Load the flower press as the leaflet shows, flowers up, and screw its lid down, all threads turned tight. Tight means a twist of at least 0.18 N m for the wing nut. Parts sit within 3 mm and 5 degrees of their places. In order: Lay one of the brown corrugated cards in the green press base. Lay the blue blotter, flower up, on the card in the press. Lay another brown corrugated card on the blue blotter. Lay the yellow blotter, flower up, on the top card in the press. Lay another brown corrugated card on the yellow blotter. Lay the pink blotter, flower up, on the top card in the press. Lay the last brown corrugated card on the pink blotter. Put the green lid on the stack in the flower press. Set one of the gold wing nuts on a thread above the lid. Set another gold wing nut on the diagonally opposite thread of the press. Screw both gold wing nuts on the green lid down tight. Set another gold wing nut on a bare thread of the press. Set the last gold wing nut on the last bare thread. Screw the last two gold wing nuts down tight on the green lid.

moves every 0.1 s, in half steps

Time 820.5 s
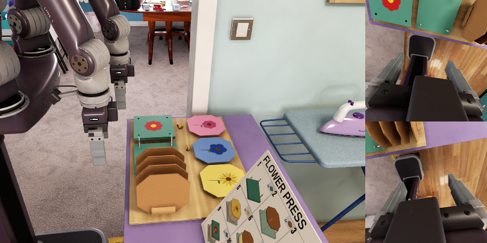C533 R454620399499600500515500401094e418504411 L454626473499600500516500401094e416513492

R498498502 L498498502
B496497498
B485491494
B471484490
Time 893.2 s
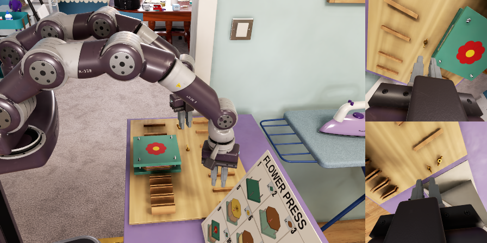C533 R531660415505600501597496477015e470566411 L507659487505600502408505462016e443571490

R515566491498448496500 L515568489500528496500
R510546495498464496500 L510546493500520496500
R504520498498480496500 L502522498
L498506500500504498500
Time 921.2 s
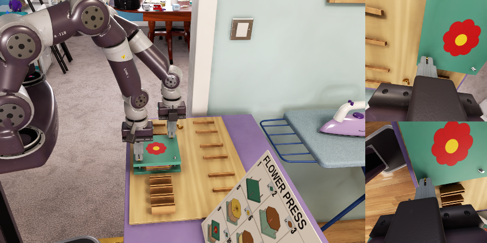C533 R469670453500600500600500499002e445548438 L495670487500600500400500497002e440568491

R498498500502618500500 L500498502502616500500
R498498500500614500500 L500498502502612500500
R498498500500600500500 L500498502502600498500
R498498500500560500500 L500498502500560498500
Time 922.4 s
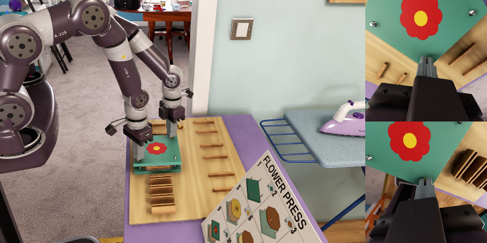C533 R469670453500600500569500427002e445548438 L495670487500600499446501584002e441568491

L498498502502554500500
L500498500502556500500
L500498500500544500536
L500498500500490498500
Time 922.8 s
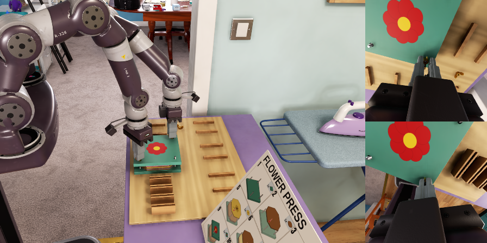C533 R469670453500600500568500427002e445548438 L495670487500600499476500597029e441569491

R498498498500504500500 L498498500500430498500
R498498498500524500500 L496498500500400500500
R498498498500546500500 L498498500500396500500
R498498498500556500500 L498498498500396500500
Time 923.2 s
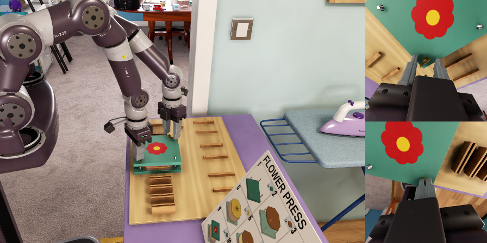C533 R469670453500600500551500414002e445548438 L495670487500600500417500556038e441568491

R498498498500558500500 L498498498498396500500
R498498498500560500500 L498498500498396500500
R498498498500550500535 L498498500500396500500
R500498498500492500500 L498498500500396500500
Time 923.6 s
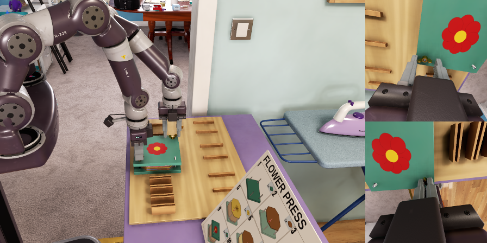C533 R469670453500600499521500402023e445548438 L495670487500600500402500481038e440568491

R500498498500432500500 L498498500500396500500
R498498500500402498500 L498498500500396500500
R498500500500396498500 L498498500498396500500
R498498500500396500500 L498498500498396500500
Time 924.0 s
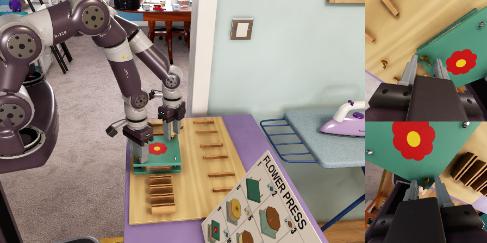C533 R469670453500600500580500440038e445548438 L495670487500600500444500417038e440569491

R498498500498396500500 L498498500500394500500
R498498500498396498500 L496498500500396500500
R498498500500396498500 L496498500498404500462
R498498500500396500500 L498498500498440500500
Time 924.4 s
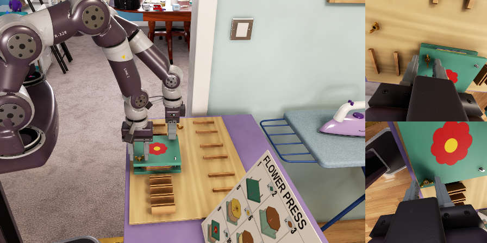C533 R469670453500600500599500514038e445548438 L495670487500600500512500401018e440569491

R498498500498398500500 L498498500500482500500
R498500500500396498500 L498498500502520500500
R498500500500396498500 L498498500500546500500
R496498500500396500500 L498498500500556500500
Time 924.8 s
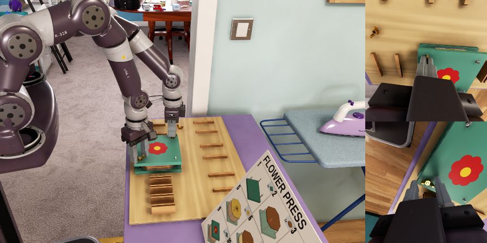C533 R469670453500600500560500580038e445548438 L495670487500600500494500400002e441569491

R498498500498398500500 L498498500500556500500
R498498500500396498500 L498498498500556500500
R498498500500402498462 L498498498500556500500
R498498498500438500500 L498498498500556500500
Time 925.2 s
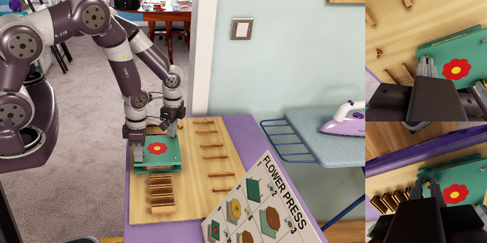C533 R469670453500600500492500600008e445548438 L495670488500600500454500411002e441569491

R498498498500484500500 L496498498500556500500
R498498498500522500500 L496498498500556500500
R498498498500544500500 L496498498500552500500
R500498500500538500500 L494498498500534500500
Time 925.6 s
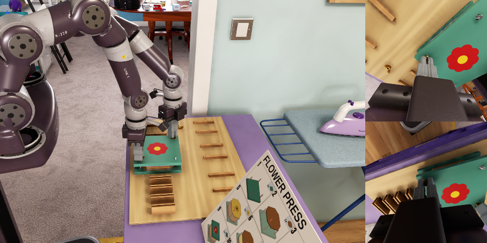C533 R468670453500600500505500600009e445548438 L495670487500600500424500435002e441569491

R500498500
L494498500500502500500
hold
L494498500500504500500
L494498500500528500500
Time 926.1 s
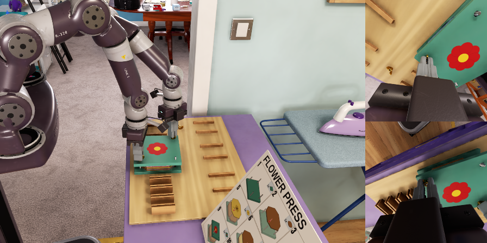C533 R468670453500600500508500600010e445548438 L495670487501600500422501437002e440569491

L494498498500552500500
L492498499500562502500
L492498499500564502500
L492498499500564502500
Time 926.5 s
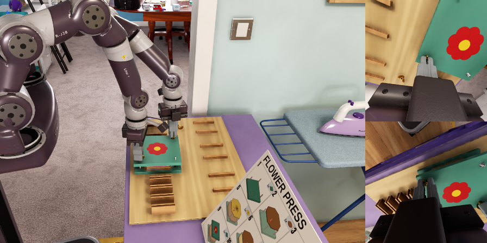C533 R468670453500600500508500600009e445548438 L496670487501600500403501474002e440569491

L492498499500566502500
L490498499500566502500
L490498499502566502500
L490498499502566502500
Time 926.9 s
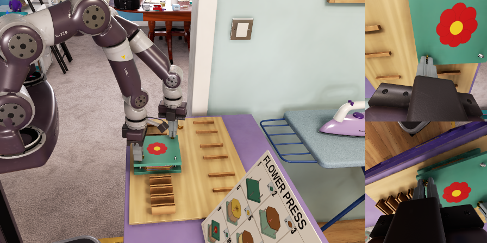C533 R468670453500600500507500600009e445548438 L496669488501600500402501522003e440569492

L490500497500562502500
L490500497500540502500
hold
hold
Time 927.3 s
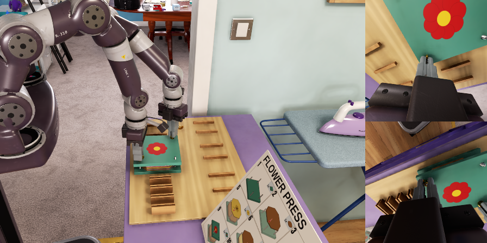C533 R468670453499600500508500600009e445548438 L496670487501600500412501548003e440569492

R502498500502506498510 L490498499500502502513
R502498500502506498506
hold
hold
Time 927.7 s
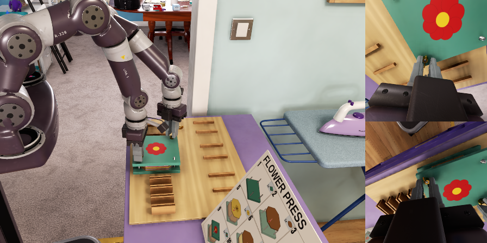C533 R469670453500600501510499600016e445548437 L495669487501600500413501549016e440568491

R500496500 L498498500
R502482500498504500500 L498484502500498500500
R508466495498510500500 L499466508500492500500
R525450486500528498500 L502452524500472500500
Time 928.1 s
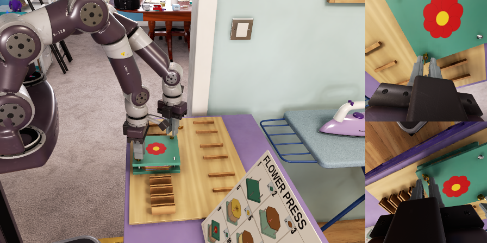C533 R470666452500600500513500599015e444546436 L495666488500600500411501547016e439566492

R546446477500548498500 L507448542500452500500
R568458467500560496500 L510458557498436502500
R585472460500568496500 L513470569498426502500
R593486455500570496500 L516486575500422502500
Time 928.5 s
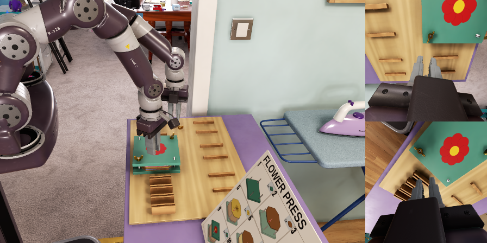C533 R484657446502600500553499585015e446542429 L497657500500600499400500503016e439563499

R595496453500568494500 L516498575500422502500
R597498451500568494500 L511516569500422500500
R597498451500568494500 L508532558500424500500
R599498451500568494500 L505552546500424500500
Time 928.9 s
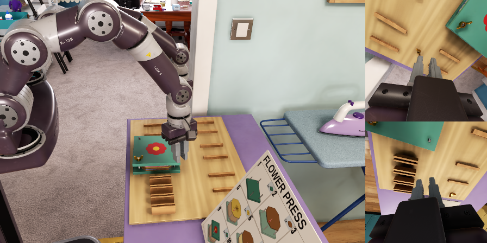C533 R505657436505600498588497547015e456548424 L501661514500600499415499447016e441568507

R599500451500568494500 L504564534500428500500
R597500453500566494500 L504554524500444500500
R597500453501566492500 L501538516502462500500
R591508455501568492500 L498516506502480500500
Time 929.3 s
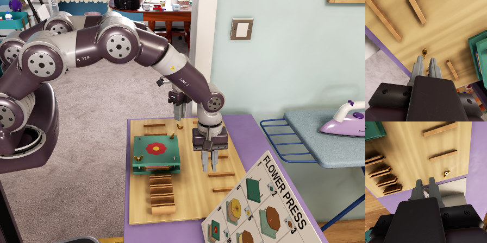C533 R527657425506600495600494499015e466559419 L502672520499600499446499416016e443578510

R583522458501570492500
R566550467501572492500 L498498500
R548570476503572490500
R531566486501556492500
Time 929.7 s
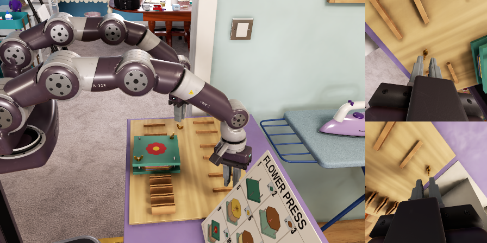C533 R542666418508599493585490448015e475577416 L502673520500600499448499414016e444579510

R518548493502538494500
R506524498502520494500
hold
hold
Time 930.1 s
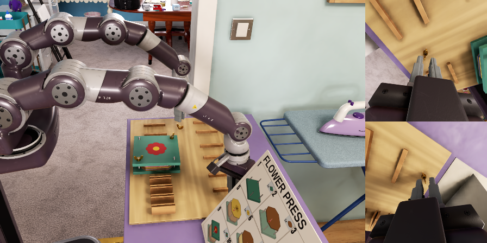C533 R545673416509599492573488433015e477585415 L502673520499600499448499415016e443579510

hold
hold
hold
R498498502
hold
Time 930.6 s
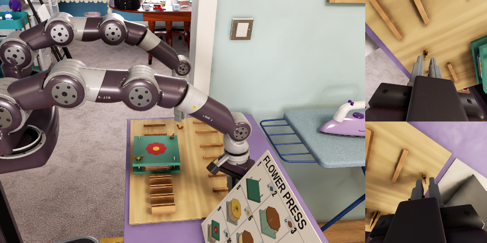C533 R545673417510599492574487433015e477585416 L502673520499600499448499415016e444579510

hold
hold
R496510500 L496510502
R494522500 L496522502
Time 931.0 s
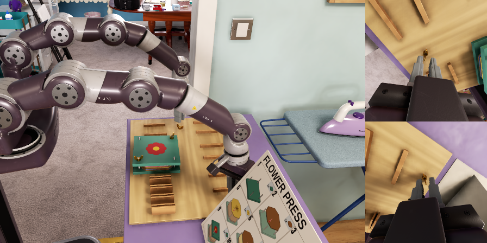C533 R545675417510599492574487433015e477586416 L502675521499600499448499415016e444580511

R494528500 L498528502500500498500
R496528500 L498528504
R496524500 L498524502
R496514500 L498514500
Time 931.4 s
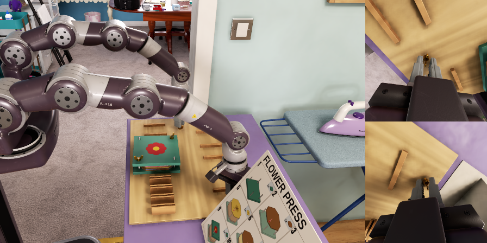C533 R545681417510599492574488433015e478590416 L502681521500600499448499415016e444584511

R496506500 L496506500
hold
hold
R498496500500500500484 L498498500500500500484
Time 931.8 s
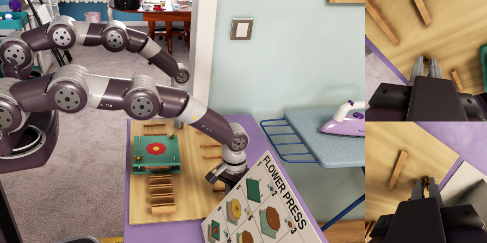C533 R545682417510599492574487433013e478591416 L502681521500600499448499415016e444585511

hold
hold
hold
hold
hold
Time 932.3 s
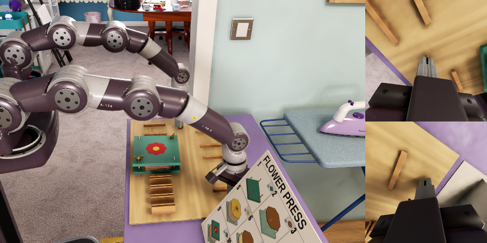C533 R545681417509599492574488433002e478591416 L502681521500600499448499415002e445585511

R496478500 L496480500
R494458502500496500500 L496460498
R481436513500488502500 L485442491500506500500
R464424527500476504500 L472432480500512500500
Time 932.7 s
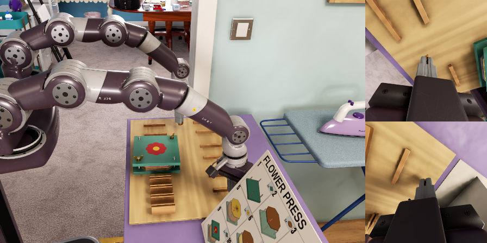C533 R544674418510599493576488436002e476583416 L501674520500600499447500415002e443578510

R443430544500462506500 L457434463500520500500
R428450559501452508500 L444448450500526500500
R421472566501450510500 L437468440500528502500
R415486572501450510500 L433482435500530502500
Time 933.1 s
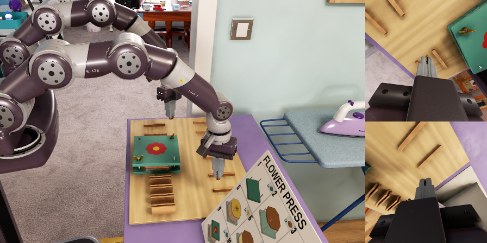C533 R530663429507600496593492464002e469566421 L491663510501600500433501426002e437561504

R413496575501452508500e481478519 L429492433500530502500e475450464
R411498575502452506500e463466539 L427494431500528502500e486472479
R413496575502452506500e482480521 L429496433500526500500e473464462
R413498573502452506500e467474539 L431500433500528500500e482480477
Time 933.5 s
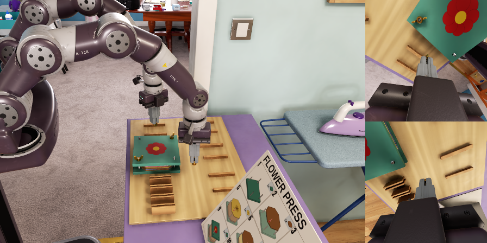C533 R512662445503600499600497499002e461557429 L476662496501600500419501442002e430551496

R424506562502456506500 L442508444498526500500
R438514553502458506500 L453514455500524500500
R459514537502468504500 L468514468500518500500
R473510520502480502500 L480510479500510500500
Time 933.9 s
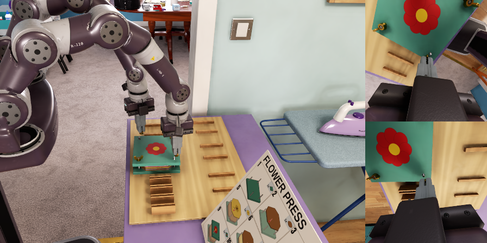C533 R499665456500600500596500528002e456555435 L466665486501600500410501456002e427549490

R487506509500490502500 L487504491
L494500498498502500500
hold
L498498500500500500500
